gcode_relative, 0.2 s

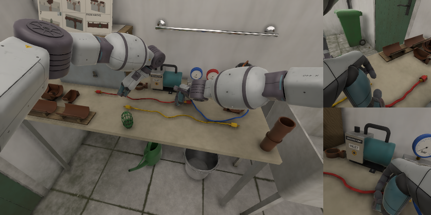R 887 117 9, 2 37 -93, 99 11 7, 0, tips 25 46 133, 28 65 136, 8 54 86. L 816 393 83, 16 48 -86, 98 -21 7, 20, tips 24 -30 133, 25 -86 135, 9 -54 93. Base. Head 16 43. Camera 224 22 593, 70 19 -69, 27 -96 0

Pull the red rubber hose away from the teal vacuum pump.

T1 G91 G1 X0.3 Y0.3 Z19.4 A0.0 B0.0 C0.0 S0.5
T1 M100 (thumb) -1.5 -6.0 5.3
T1 M100 (index) -1.2 4.9 5.5
T1 M100 (middle) 0.0 0.0 -2.6
T2 G91 G1 X0.0 Y0.0 Z0.0 A0.0 B0.0 C0.0 S20.0
